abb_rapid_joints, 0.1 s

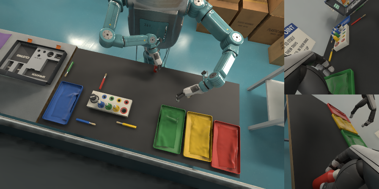R joints 88 7 -110 123 32 -76 91, 334 73 58, 0 0 -100, 80 60 0, 23, tips 15 25 125, 21 62 126, 4 63 125. L joints 79 57 -74 81 114 -52 -53, 581 272 142, 14 -14 -98, -46 87 -19, 64, tips 15 -7 124, 21 -86 125, 4 -86 125. Torso joints 283. Base. Camera 966 70 1003, -38 -6 -92, -19 98 2
T_ROB_R: MoveAbsJ [88.0,7.2,-109.6,122.6,31.9,-76.2,91.0], vmax, fine, tool0;
T_ROB_R: g_MoveTo 22.7;
T_ROB_R: Set_thumb [15.0,24.8,124.6];
T_ROB_R: Set_index [21.0,62.2,126.0];
T_ROB_R: Set_middle [3.6,62.9,125.2];
T_ROB_L: MoveAbsJ [79.5,56.9,-74.2,80.9,113.6,-51.7,-52.7], vmax, fine, tool0;
T_ROB_L: g_MoveTo 63.9;
T_ROB_L: Set_thumb [15.2,-7.4,124.0];
T_ROB_L: Set_index [21.4,-86.4,125.3];
T_ROB_L: Set_middle [3.8,-86.3,125.1];
Set_torso [283.5];
Set_base [0.0,0.0,0.0];

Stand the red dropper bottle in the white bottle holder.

T_ROB_R: MoveAbsJ [88.1,7.2,-109.4,122.7,32.1,-76.3,91.0], vmax, fine, tool0;
T_ROB_R: g_MoveTo 7.7;
T_ROB_R: Set_thumb [17.0,41.9,119.6];
T_ROB_R: Set_index [20.1,50.4,121.8];
T_ROB_R: Set_middle [4.6,57.0,123.2];
T_ROB_L: g_MoveTo 63.8;
T_ROB_L: Set_thumb [15.2,-7.7,124.0];
T_ROB_L: Set_index [21.3,-85.9,125.3];
T_ROB_L: Set_middle [3.8,-86.0,125.0];
Set_base [0.2,0.2,0.0];
